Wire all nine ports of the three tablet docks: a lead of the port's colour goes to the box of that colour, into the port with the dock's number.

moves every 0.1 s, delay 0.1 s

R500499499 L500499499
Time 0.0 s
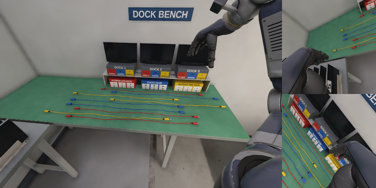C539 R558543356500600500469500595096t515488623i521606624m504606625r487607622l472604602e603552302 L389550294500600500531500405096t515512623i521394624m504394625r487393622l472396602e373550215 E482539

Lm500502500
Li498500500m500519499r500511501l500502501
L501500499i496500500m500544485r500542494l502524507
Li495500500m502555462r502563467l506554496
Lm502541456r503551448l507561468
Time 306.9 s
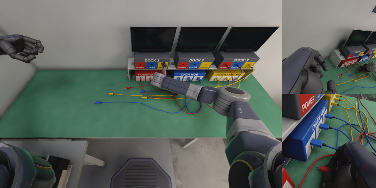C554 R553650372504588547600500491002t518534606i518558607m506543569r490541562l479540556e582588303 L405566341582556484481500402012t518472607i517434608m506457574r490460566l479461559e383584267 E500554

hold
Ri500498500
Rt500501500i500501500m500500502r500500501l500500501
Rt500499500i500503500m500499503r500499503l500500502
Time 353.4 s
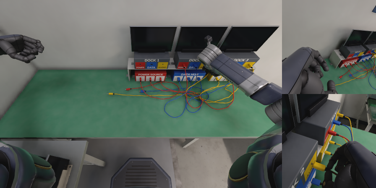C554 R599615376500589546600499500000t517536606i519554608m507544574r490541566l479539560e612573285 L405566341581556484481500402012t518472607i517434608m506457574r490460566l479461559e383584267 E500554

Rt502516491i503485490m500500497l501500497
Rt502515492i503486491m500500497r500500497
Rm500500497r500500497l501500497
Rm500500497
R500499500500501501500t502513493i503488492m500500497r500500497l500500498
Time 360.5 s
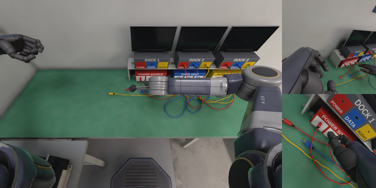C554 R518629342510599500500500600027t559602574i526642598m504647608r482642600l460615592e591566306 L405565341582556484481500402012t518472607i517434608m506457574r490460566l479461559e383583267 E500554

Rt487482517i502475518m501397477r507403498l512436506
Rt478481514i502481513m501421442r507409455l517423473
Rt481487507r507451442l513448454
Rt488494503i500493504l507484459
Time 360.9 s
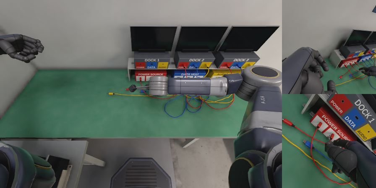C554 R518629342510599500500500600000t548589590i528621616m505553607r485563613l468571603e591566306 L405565341582556484481500402012t518472607i517434608m506457574r490460566l479461559e383583267 E500554

Rt496497502i500494503m500501493l503500486
Rt500497502r500501494l501501495
R501505499t501498500m500500499l501500497
R501515498
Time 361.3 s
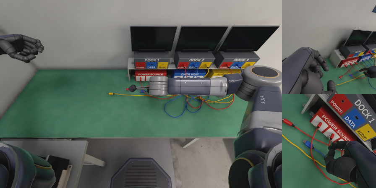C554 R518629342510599500500500600000t532580595i529611621m505540565r490537562l478537557e590566306 L405565341582556484481500402012t518472607i517434608m506457574r490460566l479461559e383583267 E500554

R500525498t499500499l500500499
R500531499e495513500
R501529499
R501521499
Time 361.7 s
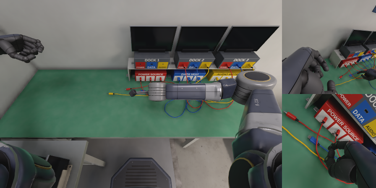C554 R517639342510599500500500600000t533578594i529610622m505540564r490538559l478537554e589571305 L405565341581556484481500402012t518472607i517434608m506457574r490460566l479461559e383583267 E500554

R499513498
R494508499
R488504499
R483501498
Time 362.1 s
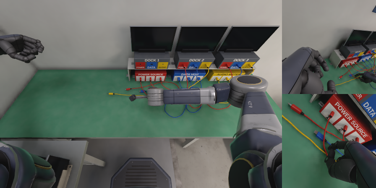C554 R516646342510599500500500600000t532578594i529610622m505540564r490538559l478537555e587575305 L405565341581556484481500402012t518472607i517434608m506457574r490460566l479461559e383583267 E500554

R480500498
R479500497e479502508
R480499494e479500508
R480499489
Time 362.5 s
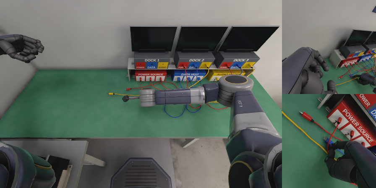C554 R509647341510599500500500600000t532578594i529610622m505540564r490538559l478537555e579577308 L405566341582556484481500402012t518472607i517434608m506457574r490460566l479461559e383583267 E500554

R481499485
R483499482
R484500479i500499500
R483500479
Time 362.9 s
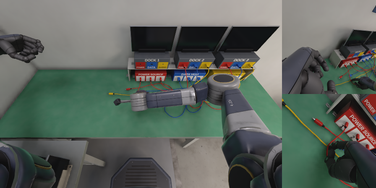C554 R499647336510599500500500600000t532578594i529611621m505540564r490538559l478537555e571579310 L405565341582556484481500402012t518472607i517434608m506457574r490460566l479461559e383583267 E500554

R484496482e482501503
R488492484e485498503
R493482490i500499500e492492504
R499469497e500485505
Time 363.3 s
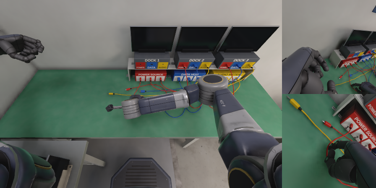C554 R493646329510599500500500600000t532578594i529610621m505540564r490538559l478537555e564580311 L405566341582556484481500402012t518472607i517434608m506457574r490460566l479461559e383583267 E500554

R503465502
R504472502
R503482501
R502492500
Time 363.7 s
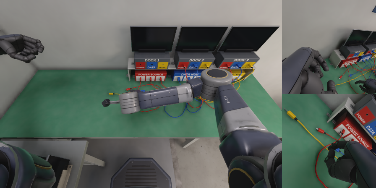C554 R492633328510600500500500600000t532578594i529609621m505540564r490538559l478537555e565575313 L405565341582556484481500402012t518472607i517434608m506457574r490460566l479461559e383583267 E500554

hold
hold
hold
Rt500493508i498500501
Rt497472524i493499502m500501503r500500501
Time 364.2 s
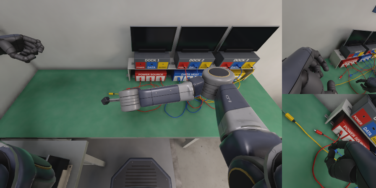C554 R493631328510599500500500600000t532578594i529609621m505540564r490538559l478537555e565574313 L405565341582556484481500402012t518472607i517434608m506457574r490460566l479461559e383583267 E500554

Rt490438531i490497502m501502507r500501503l501500501
Rt488427522i491496502m501501507r500500503l501501503
Rt486438506i493497501m501501505r500502506l501500502
Rt490464496m500502504l500501504
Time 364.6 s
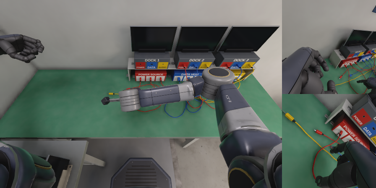C554 R493631328510599500500500600046t523513628i518607623m506541571r491538562l479538556e565574313 L405565341582556484481500402012t518472607i517434608m506457574r490460566l479461559e383583267 E500554

Rt495484496
Rl500501502
R501499500t500507501i500496501
R505501506500499503500t500515501i500488502
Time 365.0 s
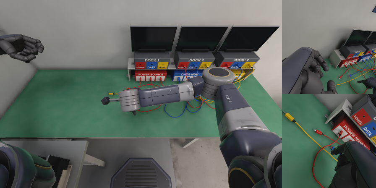C554 R493631328510599500500500600071t515489623i515606624m506543574r490540566l478539559e565574313 L405565341582556484481500402012t518472607i517434608m506457574r490460566l479461559e383583267 E500554

R511503513500499507500t500515497i500489501
R517505521500499511500t500512493i500487495e538504489
R521506528500499514500t500512485i500488490e544505484
R523508532499499516500t500510486i500486483e547510478
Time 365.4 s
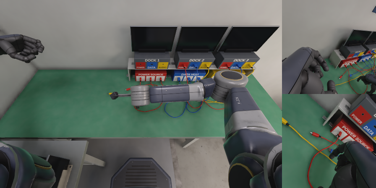C554 R497633336498600500499500600043t516508620i515589623m506543574r490540566l479539559e575575311 L405566341582556484481500402012t518472607i517434608m506457574r490460566l479461559e383584267 E500554

R524509533499499517500t501511489i501489487e545514473
R524508534500499518500t501510495i501490493e539513472
R524508534500499517500i501491498e533511473
R523508531500499516500t501507500i501495500e524510477
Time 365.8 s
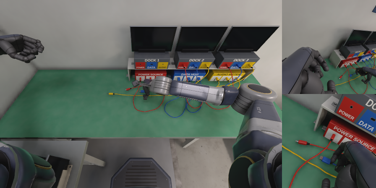C554 R506636351473596498497501600022t517521607i516573608m506543574r490540566l479539559e594580300 L405565341582556484481500402012t518472607i517434608m506457574r490460566l479461559e383583267 E500554

R520507528500499515500t501506500i501495500e517506483
R516505521500499512500t500499500i500498499
R511502515501500508500t500501498i501493497m500500498r500500498l500501499
R506501507501500504500t500501500i500498500m500500501r499500500l500501500
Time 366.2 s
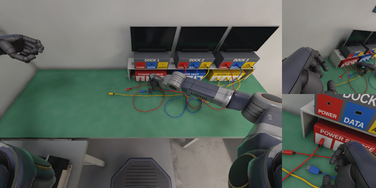C554 R513639361456590497495501600014t517527607i517568608m506543574r490540566l479539559e602582292 L405565341582556484481500402012t518472607i517434608m506457574r490460566l479461559e383583267 E500554

Rt500503500i500499501m500500501
Rt500504499i500496499m500500499r499500500l501500500
Rt500501500i500500501m500501500r500500501l501500500
Rt501503499i501496499m500500499r500500499
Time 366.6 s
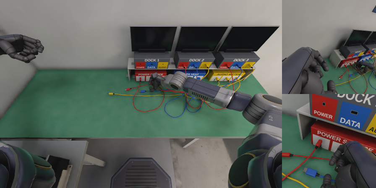C554 R514639363453588498495500600009t517529605i518564607m506543573r490540565l479539559e603583291 L405565341582556484481500402012t518472607i517434608m506457574r490460566l479461559e383583267 E500554

Rt500499501i499502501m500500501r500500501
hold
hold
Ri500501500
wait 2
R493507498
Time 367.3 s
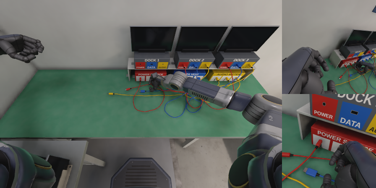C554 R514639363453588498495500600011t517529606i518565608m506543574r490540566l479540559e603583291 L405565341582556484481500402012t518472607i517434608m506457574r490460566l479461559e383583267 E500554

R486515498
R482521498
R482522499
R487519498e486511504
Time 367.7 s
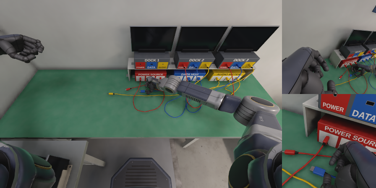C554 R508646363453588498495500600011t517529606i518565607m506543574r490540566l479540559e598588292 L405565341581556484481500402012t518472607i517434608m506457574r490460566l479461559e383583267 E500554

R492514497
R497507498r501500499
R500502499
hold
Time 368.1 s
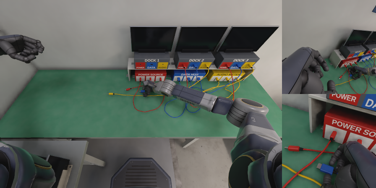C554 R504652362453588498495500600011t517529606i518565607m506543574r490540566l479540559e594592293 L405566341582556484481500402012t518472607i517434608m506457574r490460566l479461559e383584267 E500554

hold
hold
Rt500505500i500495500
R501501500
hold
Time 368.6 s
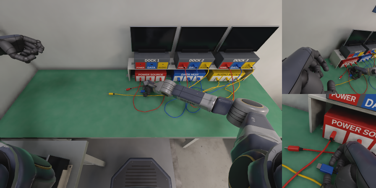C554 R505652362453588498495500600010t518529606i518564608m506543574r491540566l479540559e594592293 L405566341582556484481500402012t518472607i517434608m506457574r490460566l479461559e383584267 E500554

Ri501495500
Rt500500499i500498499r499500500
Rt500504497i501494497m500500498r499500498l500500498
R500500499t501509496i502491495m500500497r500500497
Ri502491496m500500497r500500497l500500497
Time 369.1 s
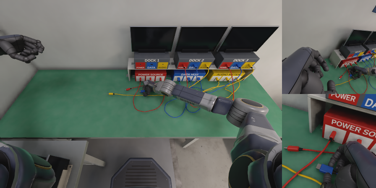C554 R505652363453588498495500600006t518531606i518560607m506543573r490540565l479540559e594592293 L405566341582556484481500402012t518472607i517434608m506457574r490460566l479461559e383584267 E500554

Rt500509496m500500497r500500497
Rt500506497i501493497m500500497r500500497l501501498
R500498499t500504498i500495498m500500497r500500497l501501498
R501489499m500500497r500500497l500501498
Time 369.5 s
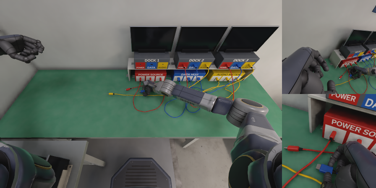C554 R505652362453588498495500600005t518532606i519560608m506544569r490540561l479540556e594592293 L405566341582556484481500402012t518472607i517434608m506457574r490460566l479461559e383584267 E500554

R501477498500502500500m500500497r500501497l500500498
R503467493500507500500m500500497l500500498e507493500
R505461486500512500500e507495498
R507461483500515500500t500505498i501494497m500501498r499501499l500501499
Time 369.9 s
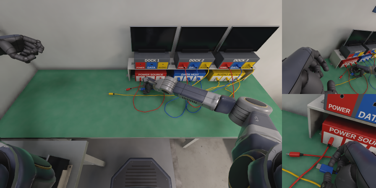C554 R505643361453588500500500600005t518532606i518560608m506544566r490540558l479541553e596590293 L405566341582556484481500402012t518472607i517434608m506457574r490460566l479461559e383583267 E500554

R507465483500518500500t500506498i501493497l500501499
R507471485500519500500t500507497i501492496r500501499l500501499
R507475488500519500500t501508497i502491496m500501499r500501499e491500507
R506481493500519499500t501509496i502491495e488498511
